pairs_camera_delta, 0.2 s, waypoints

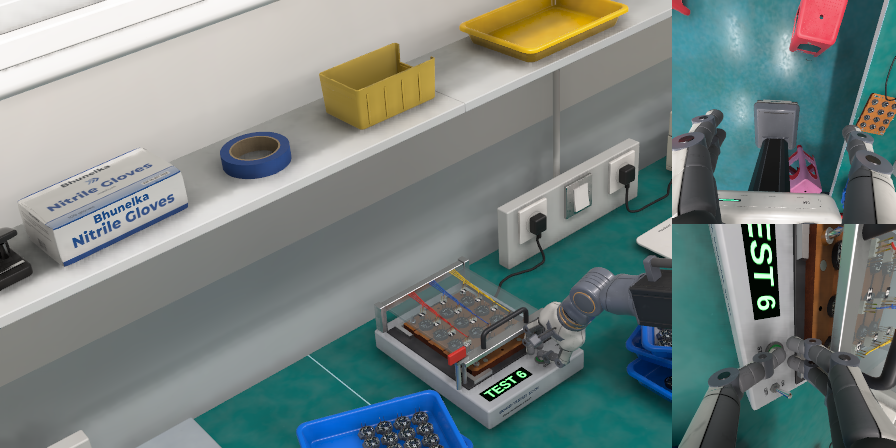R 384 240 1961, -22 51 83, -56 -76 32, 0, tips 0 -7 143, 12 11 146, -12 11 146. L 438 368 1018, 11 84 53, -59 -37 72, 126, tips 0 75 145, 12 -74 147, -12 -74 147. Camera 1350, -11 -84 -53

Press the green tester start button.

R: position x=+0 y=+3 z=+3 rotation rx=-0.1 ry=+0.1 rz=-0.1 grip=+11 thumb thumb_x=+0 thumb_y=-11 thumb_z=+5 index index_x=+0 index_y=+0 index_z=+0 middle middle_x=+0 middle_y=+0 middle_z=+1 | L: position x=-1 y=+0 z=+1
